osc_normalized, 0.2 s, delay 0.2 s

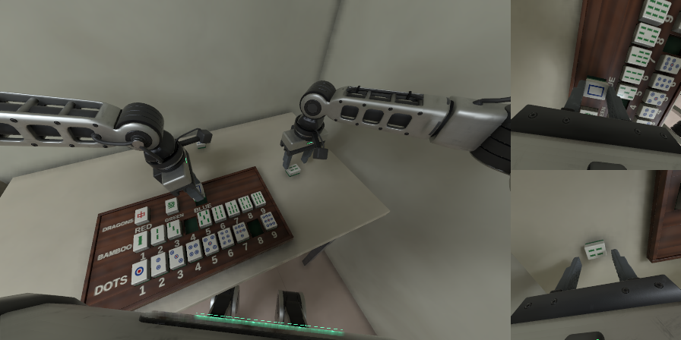R 485 -86 52, 7 4 -100, -46 89 0, 56. L 351 181 64, 8 -15 -99, -89 -46 0, 39. Base. Head 5 50. Camera 117 7 440, 64 5 -77, 9 -100 0

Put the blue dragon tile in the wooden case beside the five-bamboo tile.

[-0.003, -0.002, -0.058, 0.000, 0.000, 0.000, -0.01, -0.001, -0.001, -0.063, 0.000, 0.000, 0.000, 0.46, 0.000, 0.000, 0.000, 0.000, 0.000]
